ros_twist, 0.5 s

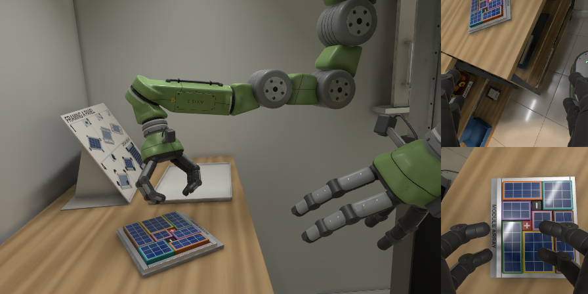R 571 -139 86, -13 43 -90, 97 25 -2, 53, tips 18 -34 134, 18 35 135, -18 35 135, -18 -35 135. L 392 202 138, 38 -55 -74, -92 -14 -36, 126, tips 18 74 147, 18 -74 147, -18 -74 147, -18 74 147. Base. Camera 665 527 350, -29 -93 -23, -95 31 -5

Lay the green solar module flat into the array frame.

right_twist: {linear: {x: 0.023, y: 0.003, z: 0.079}, angular: {x: 0.00, y: 0.00, z: 0.00}}
right_gripper: {position: 0.070}
right_thumb: {thumb_x: 0.000, thumb_y: -0.008, thumb_z: 0.013}
right_index: {index_x: 0.000, index_y: 0.006, index_z: 0.008}
right_middle: {middle_x: 0.000, middle_y: 0.007, middle_z: 0.008}
right_ring: {ring_x: 0.000, ring_y: -0.007, ring_z: 0.008}
left_twist: {linear: {x: 0.001, y: 0.000, z: 0.000}, angular: {x: 0.00, y: 0.00, z: 0.00}}
left_gripper: {position: 0.126}
left_thumb: {thumb_x: 0.000, thumb_y: 0.000, thumb_z: 0.000}
left_index: {index_x: 0.000, index_y: 0.000, index_z: 0.000}
left_middle: {middle_x: 0.000, middle_y: 0.000, middle_z: 0.000}
left_ring: {ring_x: 0.000, ring_y: 0.000, ring_z: 0.000}
cmd_vel: {linear: {x: 0.000, y: 0.000}, angular: {z: 0.000}}
